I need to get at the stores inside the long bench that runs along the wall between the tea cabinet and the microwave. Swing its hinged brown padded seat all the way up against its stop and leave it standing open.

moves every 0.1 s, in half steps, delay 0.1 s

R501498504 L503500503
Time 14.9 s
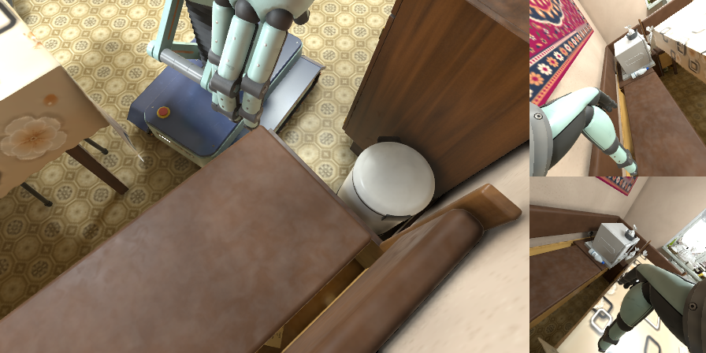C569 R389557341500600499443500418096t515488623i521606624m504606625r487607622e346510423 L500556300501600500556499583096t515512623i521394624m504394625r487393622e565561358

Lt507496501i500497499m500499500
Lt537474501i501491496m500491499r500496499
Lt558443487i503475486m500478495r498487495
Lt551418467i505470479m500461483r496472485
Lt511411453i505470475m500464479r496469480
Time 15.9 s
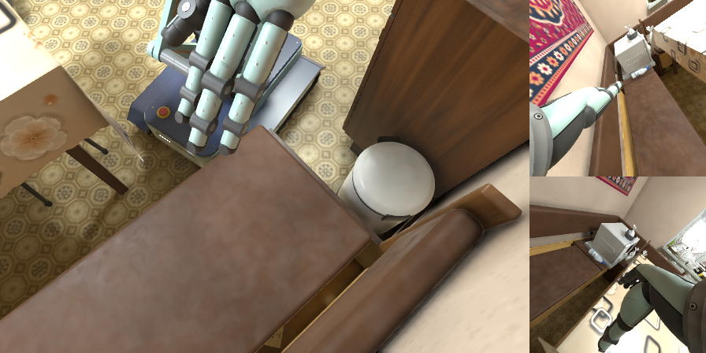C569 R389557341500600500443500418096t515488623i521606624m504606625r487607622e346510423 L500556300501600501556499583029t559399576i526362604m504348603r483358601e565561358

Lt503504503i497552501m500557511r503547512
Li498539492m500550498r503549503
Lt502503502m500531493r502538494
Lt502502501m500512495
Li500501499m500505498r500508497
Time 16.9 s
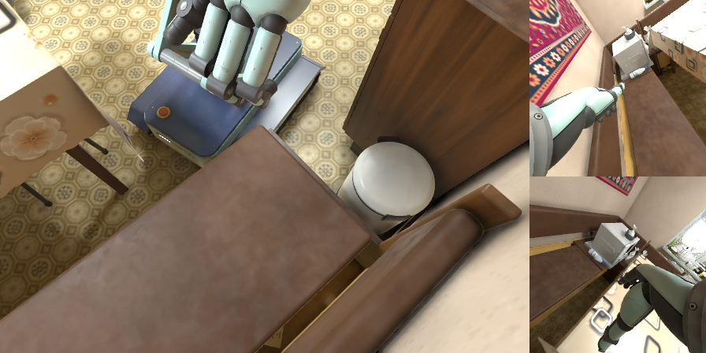C569 R389557341500600500443500418096t515488623i521606624m504606625r487607622e346510423 L499559301502600500559498581000t564404580i523419605m505416611r487422606e565562358

L474566535500528489500
L471578538502530487500
L472582540502532487500
L472584540500534487500
L471584538500534487500
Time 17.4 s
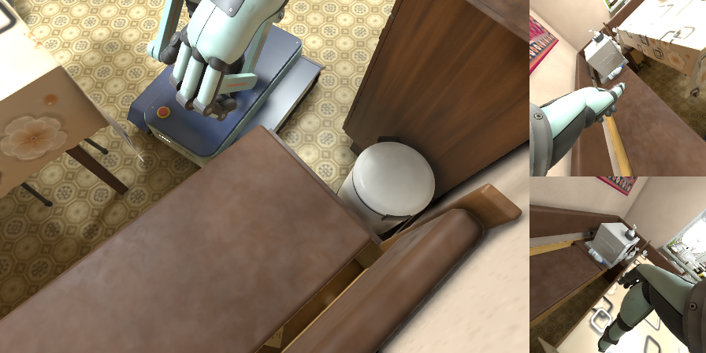C569 R389557341500600500443500418096t515488623i521606624m504606625r487607622e346510423 L491579310514599499578490562000t564404580i523419605m505416611r487422606e564570363

L473584537502532487500
L475584537502532487500
L476584534500532487500
L478584533500532489500
L480584533502534489500e473528491
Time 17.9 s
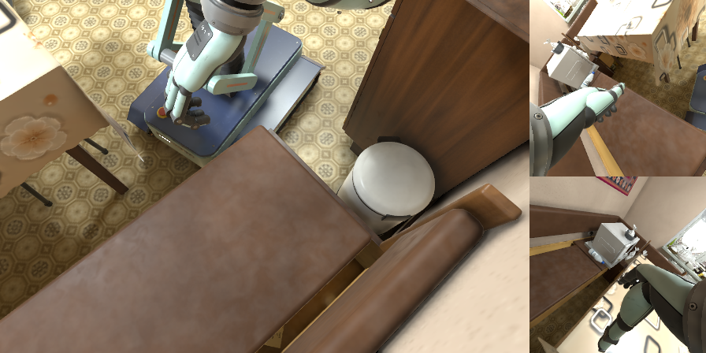C569 R389557341500600500443500418096t515488623i521606624m504606625r487607622e346510423 L483603319526596493591478535000t564404580i523419605m505416611r487422606e565573366

L479582531502532487500
L479582529500532487500
L480582528500532487500
L482584528500532487500
L482584528500532487500
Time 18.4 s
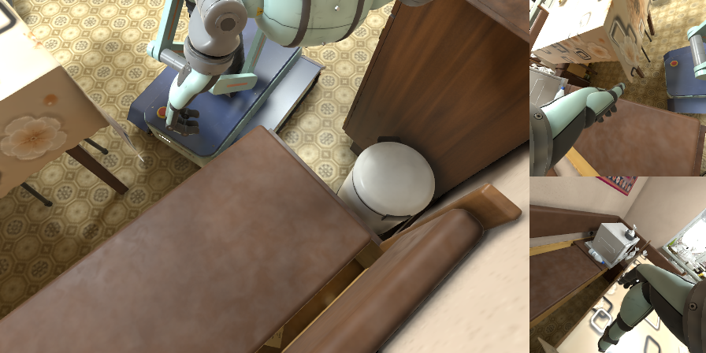C569 R389557341500600500443500418096t515488623i521606624m504606625r487607622e346510423 L477626327535592485594465504000t564404580i523419605m505416611r487422606e560580365

L482584528502534487500
L484584525502534487500
L485584523500532487500
L487582522500532489500e450544508
L487582522500532489500
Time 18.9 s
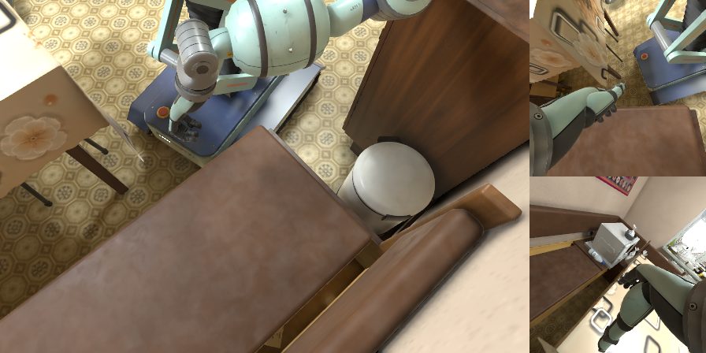C569 R389557341500600500443500418096t515488623i521606624m504606625r487607622e346510423 L472650333540588474585453475000t564404580i523419605m505416611r487422606e551589366

L488584521500532487500
L488584519500532487500
L489582517502532487500
L491580516502530487500
L493570515500528489500
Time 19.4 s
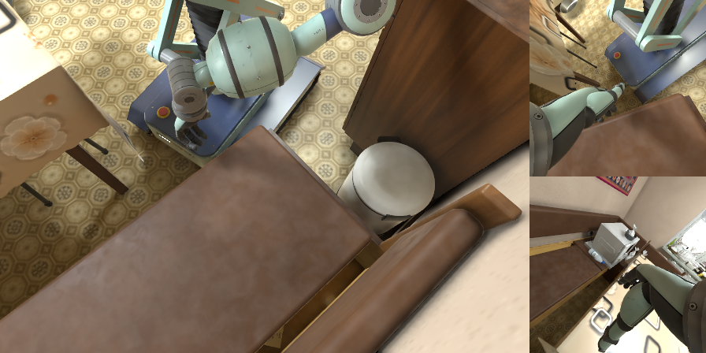C569 R389557341500600500443500418096t515488623i521606624m504606625r487607622e346510423 L469674337541583462566444450000t564404580i523419605m505416611r487422606e539598368

L494558513499524492500
L497540510500516494500
L499524504501510496500
L499512503
hold
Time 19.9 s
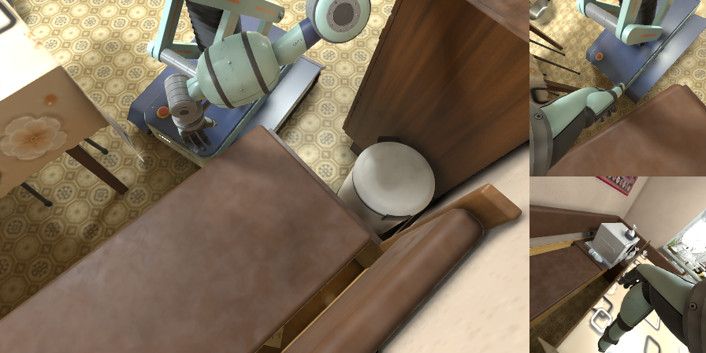C569 R389557341500600500443500418096t515488623i521606624m504606625r487607622e346510423 L467686339540580455552440440000t564404580i523419605m505416611r487422606e531602368

hold
hold
hold
hold
L503498503
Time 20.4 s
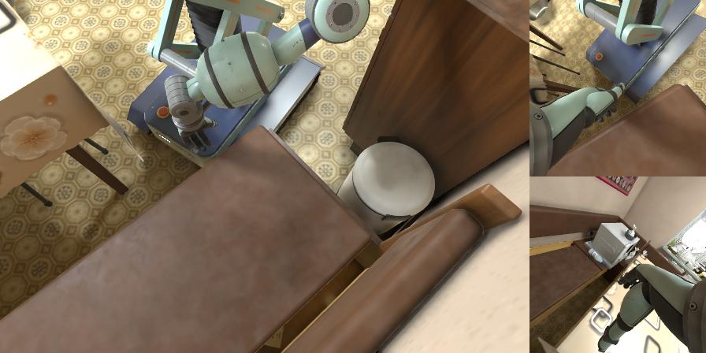C569 R389557341500600500443500418096t515488623i521606624m504606625r487607622e346510423 L467687339540580455553440440000t564404580i523419605m505416611r487422606e531603368

hold
hold
L501500502
L501512502497502497500
L499526504494502496500
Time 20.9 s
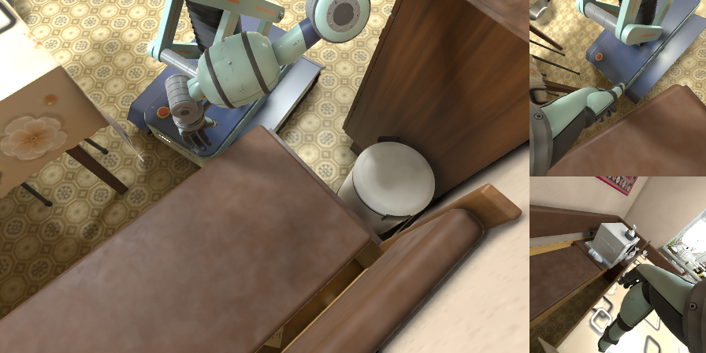C569 R389557341500600500443500418096t515488623i521606624m504606625r487607622e346510423 L467687339540580455552440440000t564404580i523419605m505416611r487422606e531603369

L498542505489500493500
L498556505486500490500
L498560505485500488500
L501556502487500488500
L507546495488500490500
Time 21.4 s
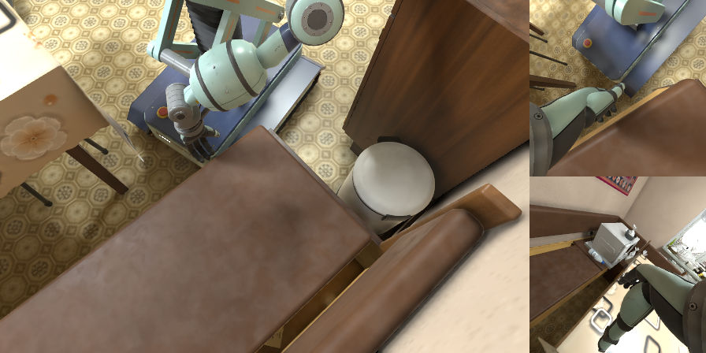C569 R389557341500600500443500418096t515488623i521606624m504606625r487607622e346510423 L467701340547570447546429447000t564404580i523419605m505416611r487422606e522607372

L511536490489500493500
L514522486492500495500
L515510484494500494500
L515502484494500496500
L516494486495500498500
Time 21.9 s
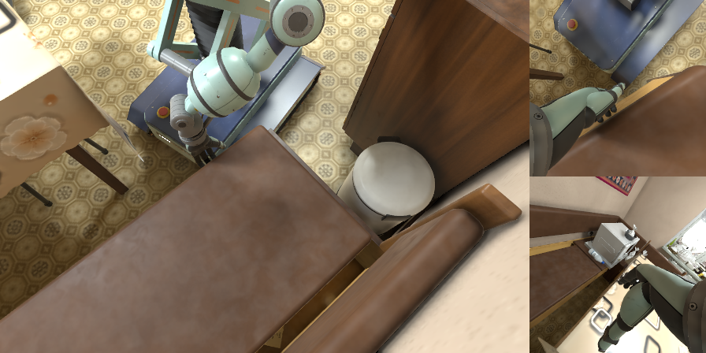C569 R389557341500600500443500418096t515488623i521606624m504606625r487607622e346510423 L470708336552562441540421453000t564404580i523419605m505416611r487422606e515610374

L511484490
L507476495497500499500
L506470498497500497500m500502500
L504462499496500495500m500503500
L504452499494502496500
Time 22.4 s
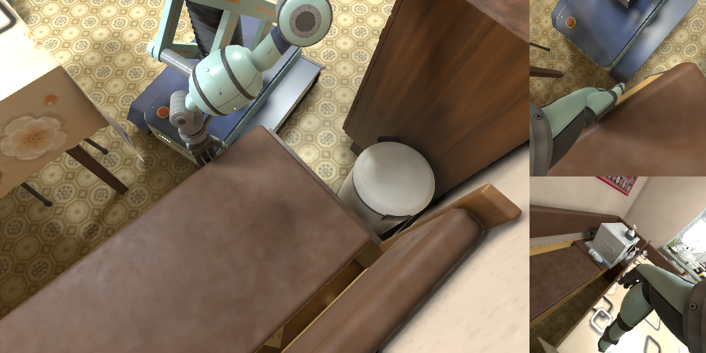C569 R389557341500600500443500418096t515488623i521606624m504606625r487607622e346510423 L472703334552560439539420455000t564404580i523419605m505413611r486419606e518609373

L501438497492502496500m500505500r501506499
L503418497490504497500i500507498m500506500
L505404496489508498500i500509497r501511498
L509392490485510499500i500510497r501512497
L514386484482510498500i501510497r501513497
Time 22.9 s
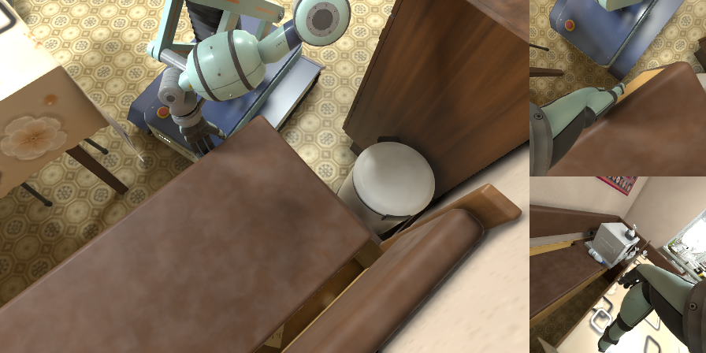C569 R389557341500600500443500418096t515488623i521606624m504606625r487607622e346510423 L472685334551552432533415460000t564404580i523414605m505415611r486415608e525606371

L519384481481510500500i501510498r501513496
L523384475482510502500i500510498r501514495
R503498503 L530386470481508505500m500502499
R503498503 L533388467481506507500i499508499r501513495
L537392461482504509500r501513496
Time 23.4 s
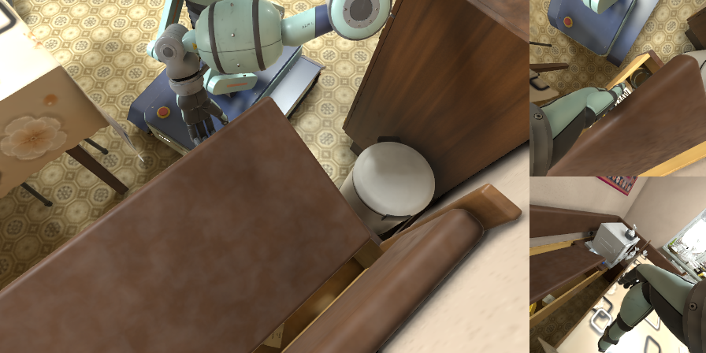C569 R389557341500600500443500418096t515488623i521606624m504606625r487607622e346510423 L476657329543541420531410471000t564404580i523421603m505418611r487419606e538597365

L540396458480504509500i500506501m500499500
L545398454478502510500i500504501r501513496
L548402451481500511500m500498501
L549408448483496512500i500502501
L552410445483492512500i500501501r500513496
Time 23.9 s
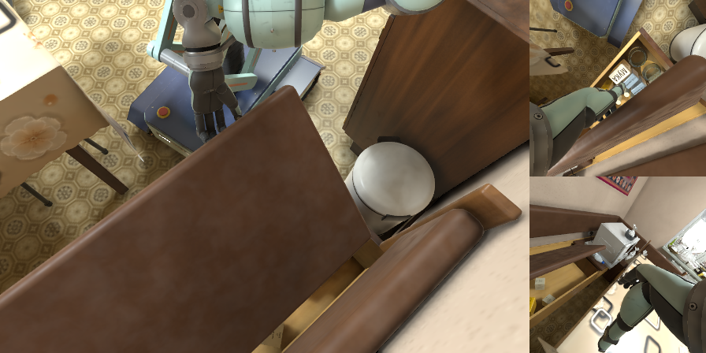C569 R389557341500600500443500418096t515488623i521606624m504606625r487607622e346510423 L486632319538532413539409483000t564404580i523423604m505417611r487420605e553581359

L556414442484492510500i500500501
L559418438484490510500i500499500r500514496
L560424436486488509500i499498500
L561428433490486508500i500497500r500514497
L564434430491484505500i500497500
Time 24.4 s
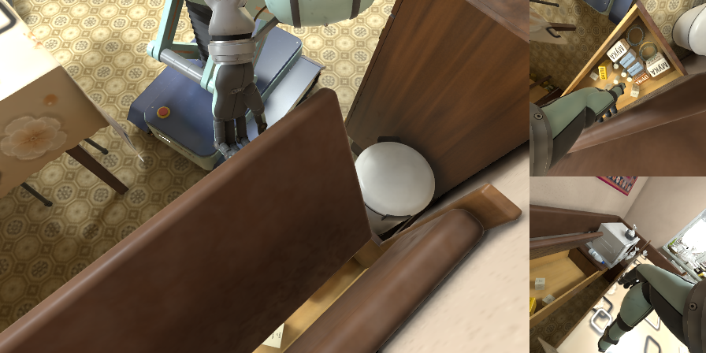C569 R389557341500600500443500418096t515488623i521606624m504606625r487607622e346510423 L500612304543526413546411496000t564404580i523423605m505416611r487423604e566557357

L567438427492482503500
L569444426494482502500r500508499
L569450426494482502500
L569458426494482502500r501504500
L567464427496484499500r501502501
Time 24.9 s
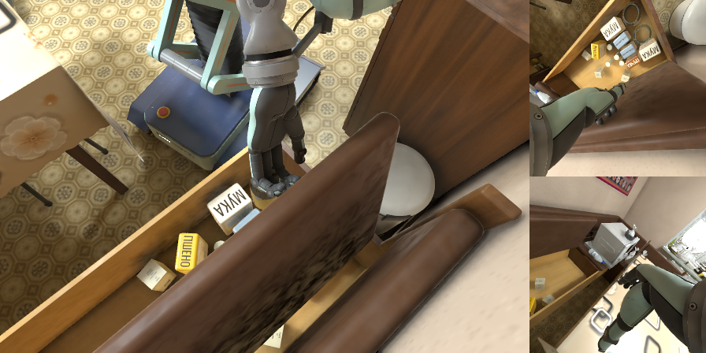C569 R389557341500600500443500418096t515488623i521606624m504606625r487607622e346510423 L517599285555523419547412506000t564404580i523420605m505416611r487429603e570538357

L565470432497486499500
L559478438497486499500r500497502
L551484447497488499500r499493502
L542490457499492498500r499492501
L533492469499494498500m500503500
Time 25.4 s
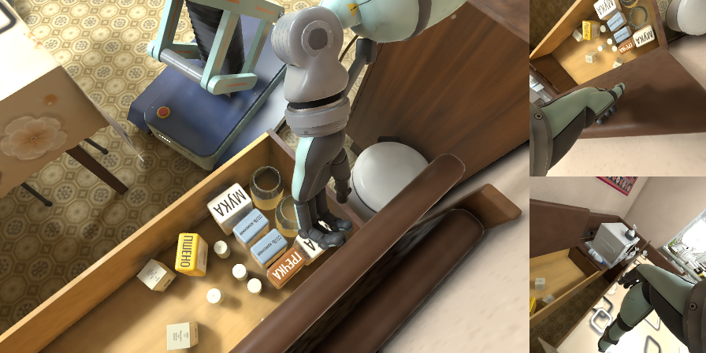C569 R389557341500600500443500418096t515488623i521606624m504606625r487607622e346510423 L531594269564522426545411512000t564404580i523420605m505414611r487426605e571535358

L527494480500494500500r500497500
L516496490
Lm500502502
L513494495
Lm499503503
L512496498m499503504
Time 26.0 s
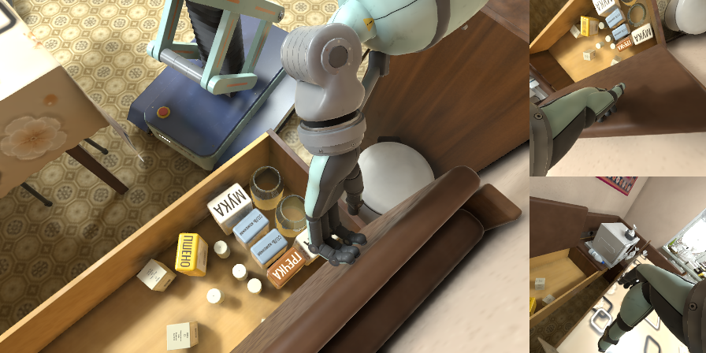C569 R389557341500600500443500418096t515488623i521606624m504606625r487607622e346510423 L534594266565523428545411512000t564404580i523420605m505415609r487422605e570537357

L506496504
L498494513
L481496530
L463498552
L450498569m500499499
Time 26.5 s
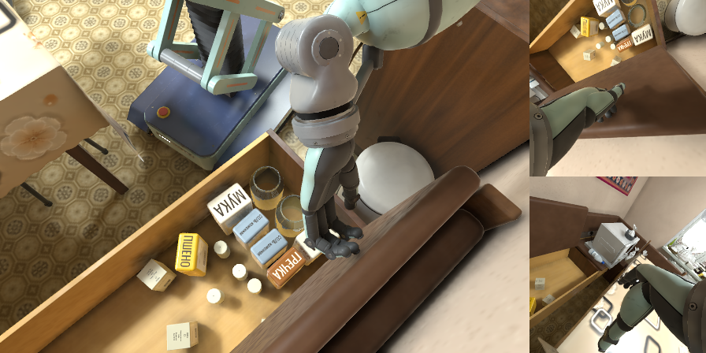C569 R389557341500600500443500418096t515488623i521606624m504606625r487607622e346510423 L532593269566522428544411513000t564404580i523420605m504418613r487422605e570537357

L444500575m500498498
L445500573
L450498567
L463498552
L478498533
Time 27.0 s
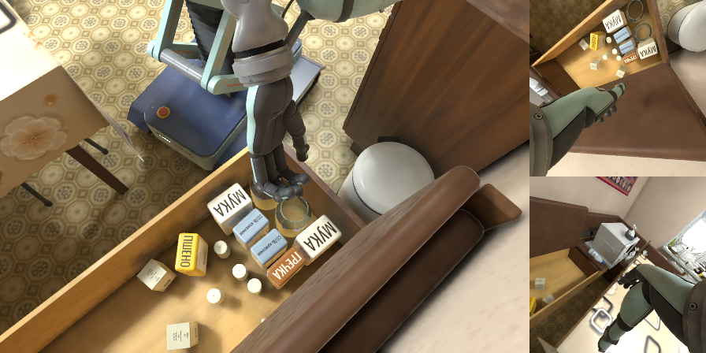C569 R389557341500600500443500418096t515488623i521606624m504606625r487607622e346510423 L516593287566522428544411513000t564404580i523420605m504416611r487422605e568545355

L492500518
hold
hold
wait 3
L505498502
hold
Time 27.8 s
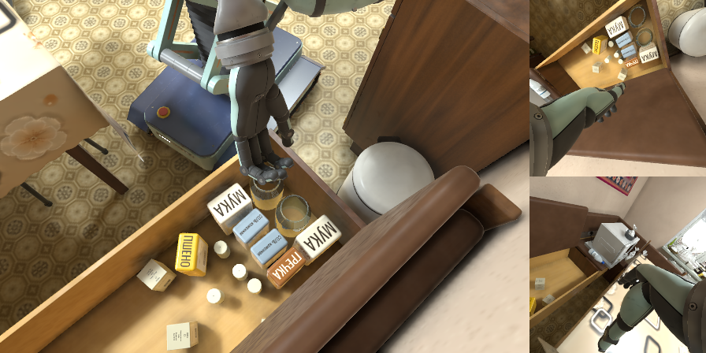C569 R389557341500600500443500418096t515488623i521606624m504606625r487607622e346510423 L512593292566522428544411513000t564404580i523420605m504416611r487422605e566548355

L505498502
hold
hold
hold
hold
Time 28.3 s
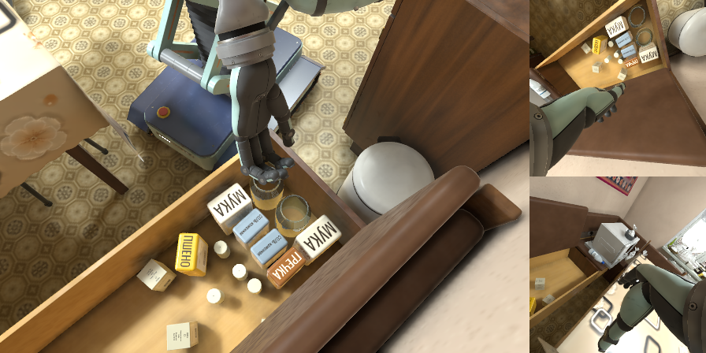C569 R389557341500600500443500418096t515488623i521606624m504606625r487607622e346510423 L512593292566522428544411513000t564404580i523420605m504416611r487422605e567548355

hold
hold
hold
hold
hold
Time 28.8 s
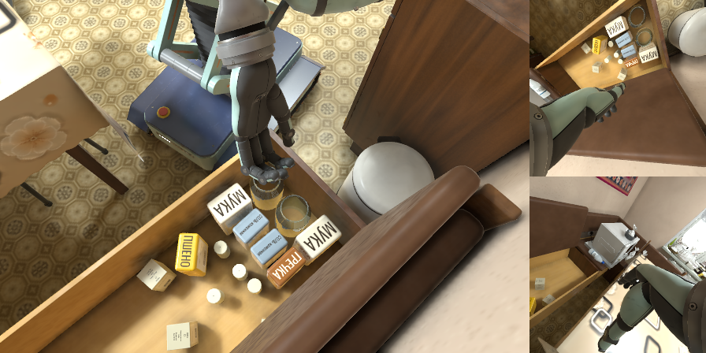C569 R389557341500600500443500418096t515488623i521606624m504606625r487607622e346510423 L512593292566522428544411513000t564404580i523420605m504416611r487422605e567548355

done
